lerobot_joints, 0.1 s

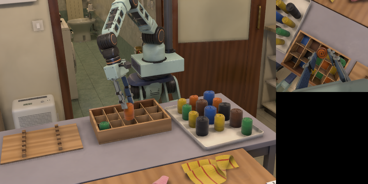R joints 47 44 17 73 5 62 -82, 561 -309 160, 19 20 -96, 70 -71 -1, 45. Torso joints 373. Base. Camera 1948 -633 801, -89 24 -39, 28 96 -5
{"j1.pos": 47.4, "j2.pos": 43.8, "j3.pos": 17.0, "j4.pos": 72.7, "j5.pos": 4.7, "j6.pos": 62.4, "j7.pos": -82.0, "grip.pos": 33, "t1.pos": 373.1, "forward.pos": 0.0, "left.pos": 0.0, "turn_left.pos": 0.0}

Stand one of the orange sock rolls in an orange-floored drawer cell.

{"j1.pos": 47.7, "j2.pos": 46.0, "j3.pos": 17.0, "j4.pos": 75.0, "j5.pos": 4.8, "j6.pos": 58.0, "j7.pos": -83.2, "grip.pos": 30, "t1.pos": 373.1, "forward.pos": 0.0, "left.pos": -0.2, "turn_left.pos": 0.0}
